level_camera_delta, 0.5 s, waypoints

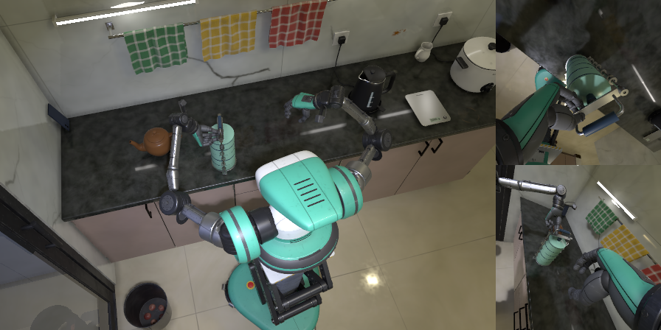R 177 1238 975, -15 98 8, -88 -17 44, 36, tips 15 21 124, 24 72 125, 6 72 125, -10 40 66, -21 39 59. L -133 1391 1004, 94 31 16, 31 -95 3, 0, tips 15 -42 124, 24 -56 125, 6 -56 125, -10 -43 56, -22 -42 50. Base. Camera 2518, -1 85 52, 100 1 0

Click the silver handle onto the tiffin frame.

R500500500500500500501t500500500m500500500r500500500l500500499 L500497501500500500500t503474488i496515493m500514492r500500500l501501500 B500500500
